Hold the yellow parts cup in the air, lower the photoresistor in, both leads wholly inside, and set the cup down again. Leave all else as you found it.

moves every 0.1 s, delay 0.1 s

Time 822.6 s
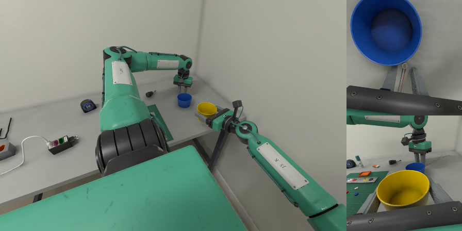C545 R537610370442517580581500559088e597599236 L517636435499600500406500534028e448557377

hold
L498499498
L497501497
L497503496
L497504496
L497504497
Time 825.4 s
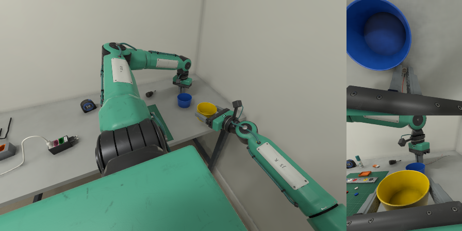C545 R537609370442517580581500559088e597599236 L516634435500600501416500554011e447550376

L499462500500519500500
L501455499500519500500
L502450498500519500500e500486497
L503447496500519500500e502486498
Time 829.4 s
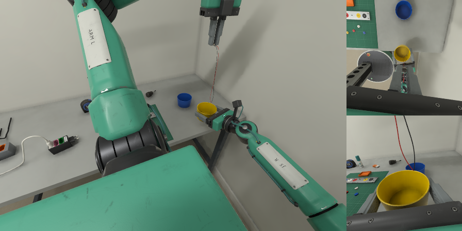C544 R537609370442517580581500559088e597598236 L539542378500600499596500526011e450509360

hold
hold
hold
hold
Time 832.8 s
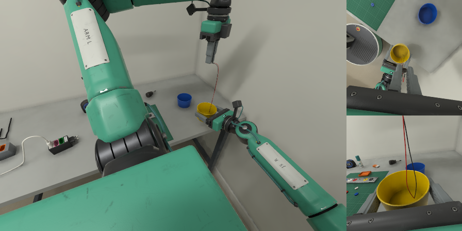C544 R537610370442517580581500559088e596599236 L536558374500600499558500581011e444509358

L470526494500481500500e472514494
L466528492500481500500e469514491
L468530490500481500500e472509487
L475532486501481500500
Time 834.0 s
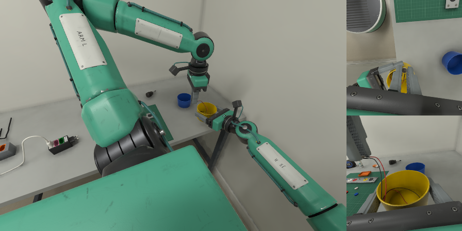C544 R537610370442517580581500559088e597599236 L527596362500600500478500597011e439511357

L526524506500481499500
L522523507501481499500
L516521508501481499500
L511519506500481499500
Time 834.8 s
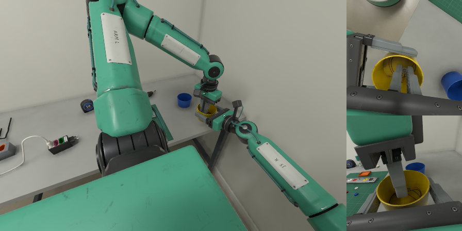C544 R537609370442517580581500559088e597598236 L539615367500600500426500567011e457512366

L499509498501483500500
L499504498500489500500
hold
hold
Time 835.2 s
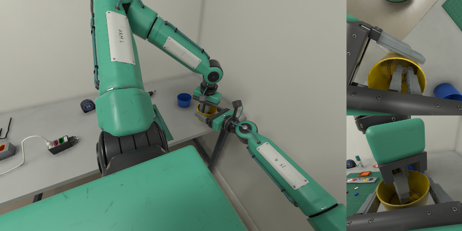C544 R537609370442517580581500559088e597598236 L539617367500600500418500557011e460511366

hold
hold
L500499499
L501499499
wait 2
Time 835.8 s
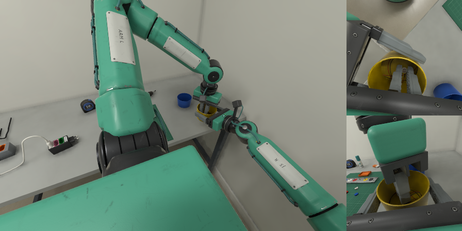C544 R537609370442517580581500559088e597598236 L539617367500600500418500557011e460512366

hold
L499498498500500499511
hold
L499499499
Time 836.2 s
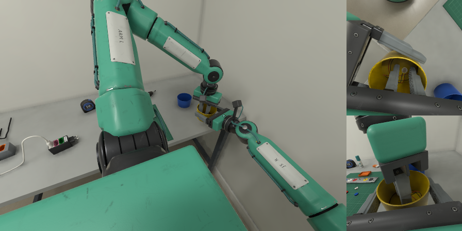C544 R537609370442517580581500559088e597598236 L539616367501600500418501557022e459512366

hold
L500497499
L501492498
L502484498
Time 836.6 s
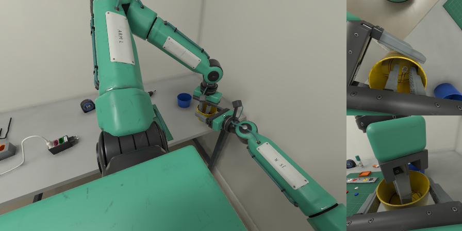C544 R537609370442517580581500559088e597598236 L539615367501600500418501557022e459511365

L504477497
L504473497
L502472499e498491493
L499477501
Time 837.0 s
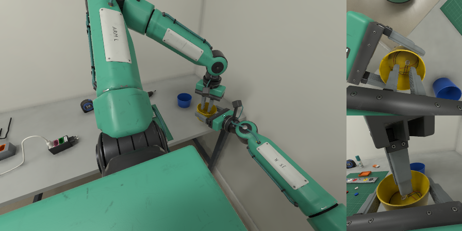C544 R537610370442517580581500559088e597599236 L541604367501600500418501557022e457508363

L495485502
L494492503
hold
hold
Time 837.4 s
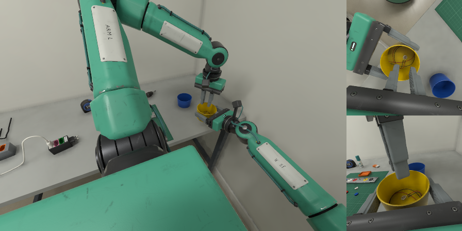C544 R537610370442517580581500559088e597599236 L540602368501600500418501557022e454507361

hold
hold
hold
L495500502501501498506
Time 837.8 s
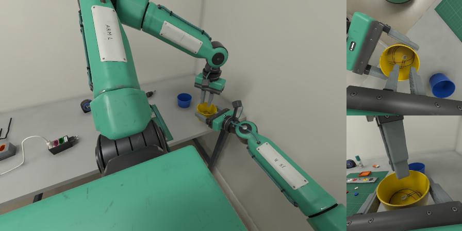C544 R537610370442517580581500559088e597599236 L539602368501600500418501557022e454507361

L491501505502501496500
L487503508503502493500
L485507509504502491500
L488513507503502493500
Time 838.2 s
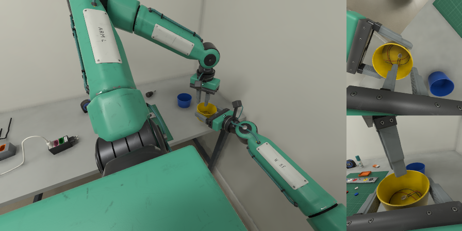C544 R537610370442517580581500559088e597599236 L534604372512599504420507559028e445510359

L493517503
L498516501
L500513499
L499507498
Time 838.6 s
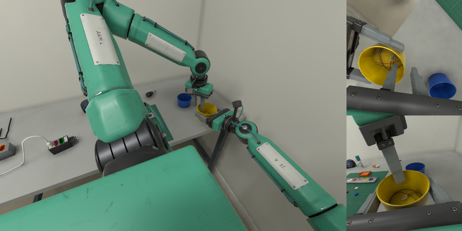C544 R537610370442517580581500559088e596599236 L533611373512599505420507560028e444513360

hold
hold
L500498499500500500472
hold
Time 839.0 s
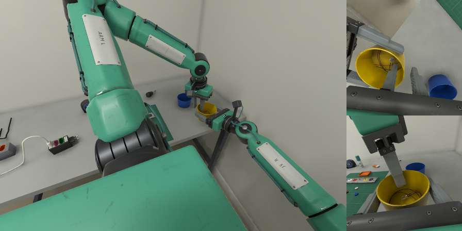C544 R537610370442517580581500559088e597599236 L533611373512599505420507560009e444513361

hold
hold
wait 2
R500499498500500500522
hold
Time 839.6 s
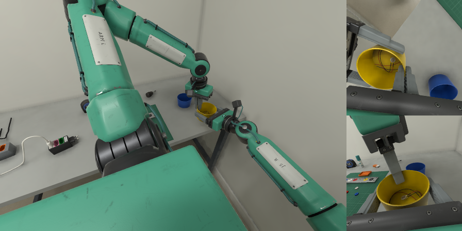C544 R537610370442517579581500559093e596599236 L533611372512599504420507560002e444513361

hold
hold
hold
L496498503
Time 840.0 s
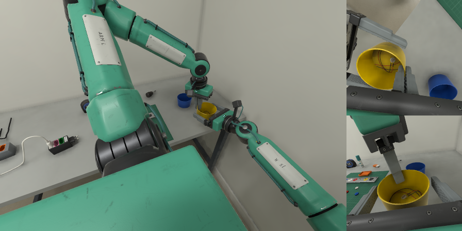C544 R537610370442517580581500559110e597599236 L533611373512599505420507560002e444513361

L491498509
L484497518
L478497525
L468497526e483496487
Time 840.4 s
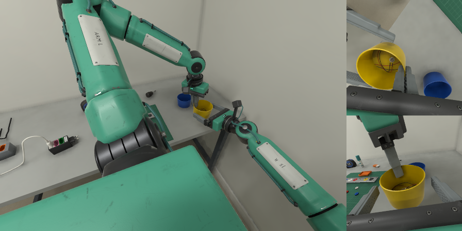C544 R537610370442517580581500559110e597599236 L527611380513599504420507560002e439513358

L459497522e479492481
L454502513e478492479
L456510504e482495482
L470522499
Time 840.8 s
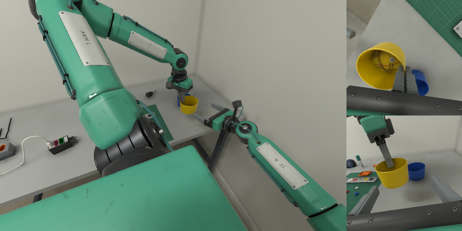C544 R537610370442517580581500559110e597599236 L510613387513599505420508560002e430509349

L485531498
L496533499
L499529499
L499520498
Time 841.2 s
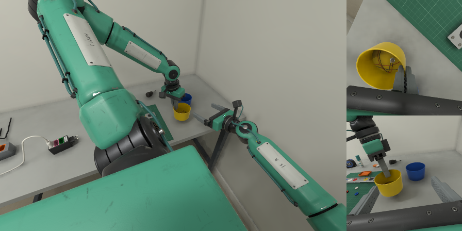C544 R537610370442517580581500559110e597599236 L506626387512599504420507560002e432513353

L499512498
R500498498 L499508498
L500507499
L500504499
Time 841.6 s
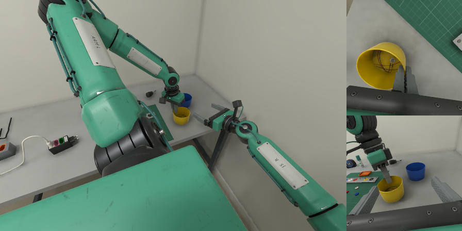C544 R538609370442517580581500559110e597599236 L506631386512599505420507560002e434515356

hold
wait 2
L500499499
L500500499
L499501499
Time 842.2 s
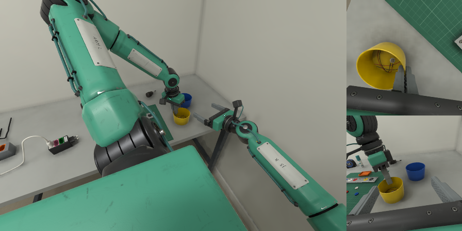C544 R538609370442517580581500559110e597599236 L506631386512599505420507560002e434515356

L499502499
L499498499
hold
L500499499
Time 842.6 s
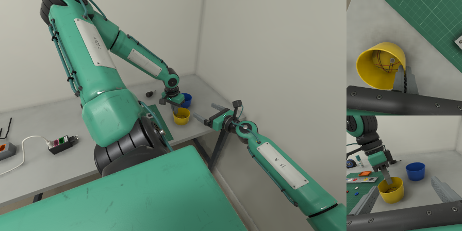C544 R537610370442517580581500559110e597599236 L506631387512599505420507560002e434515356

hold
hold
hold
L499499499500500500526
hold
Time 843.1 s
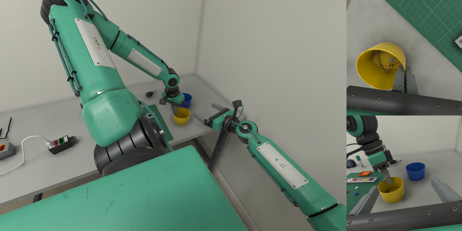C544 R537609370442517580581500559110e597599236 L506631386512599505420507560014e434515356

hold
hold
L500495499
L500488498
L500478498
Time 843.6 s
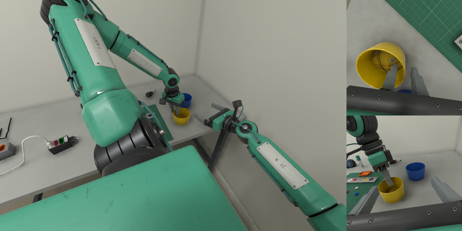C544 R537610370442517580581500559110e597599236 L506629386512599504420507560028e433514355

L501467497
L506462495
L512461492
L515468491
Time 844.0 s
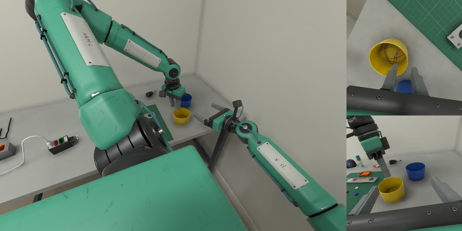C544 R538609370442517580581500559110e597599236 L509615385512599505420507560028e430510349

L513478492
L507488495
L502494497
hold
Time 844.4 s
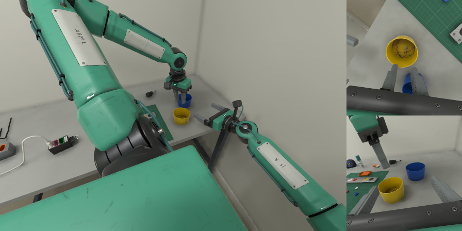C544 R537609370442517580581500559110e597599236 L512609383512599505420507560028e430508348

hold
hold
hold
hold
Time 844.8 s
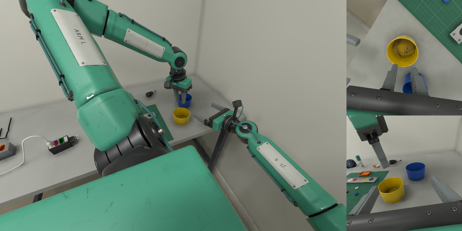C544 R537609370442517580581500559110e597599236 L512609383512599505420507560028e430508348

hold
hold
hold
hold
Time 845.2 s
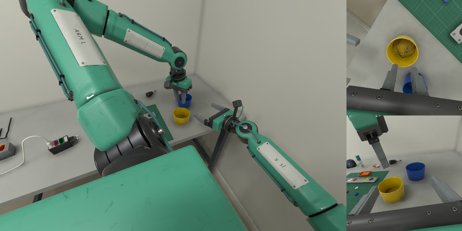C544 R537609370442517580581500559110e597599236 L512609383512599505420507560028e430508348

done
